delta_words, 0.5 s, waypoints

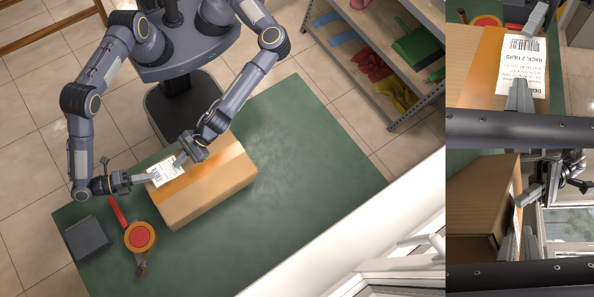R -220 1131 319, 97 9 22, 8 -100 5, 11. L -132 1136 369, -63 64 -45, -58 0 82, 0. Base. Camera 2074, 2 94 35, 100 -3 0

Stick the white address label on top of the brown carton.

R left 7 near 5 tipaway 0 open 3 L down 4 away 1 tipaway 0 open 1 B500500500
